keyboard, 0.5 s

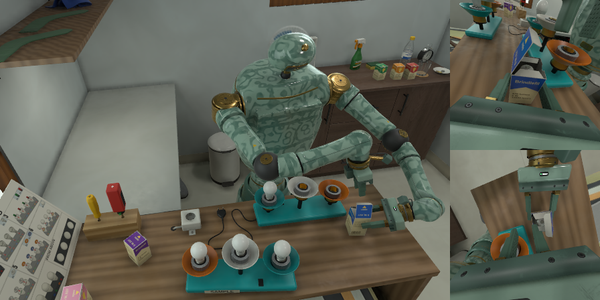R 451 782 770, 25 97 -1, 3 -1 -100, 30. L 471 884 723, -92 38 13, 15 1 99, 56. Base. Camera 949, -2 61 79, 100 3 0

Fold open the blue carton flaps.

R> a1 f38 s18 e2 L> x3
